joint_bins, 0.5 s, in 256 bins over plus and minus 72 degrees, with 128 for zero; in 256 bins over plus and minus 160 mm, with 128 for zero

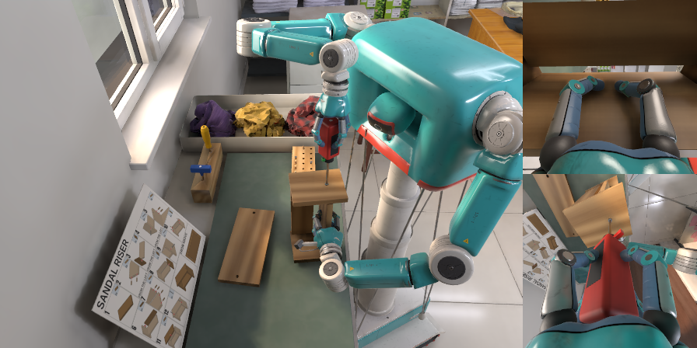R joints 95 31 -62 124 91 -90 21, 293 0 453, 17 17 -97, -6 98 16, 35, tips 0 -28 122, 27 0 122, 0 21 122, -22 0 122. L joints 22 16 -46 64 -57 77 -66, 287 -9 153, -43 -90 -1, 63 -30 72, 19, tips 0 18 121, 19 0 122, 0 -14 122, -13 0 122. Torso joints 634. Base. Camera 755 663 1090, -27 -68 -68, -90 43 -7

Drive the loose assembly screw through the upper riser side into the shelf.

128 128 128 128 128 128 128 41 128 128 128 128 128 128 128 128 128 128 128 128 128 128 128 128 128 128 128 7 128 128 128 128 128 127 128 128 127 128 128 127 128 128 128 128
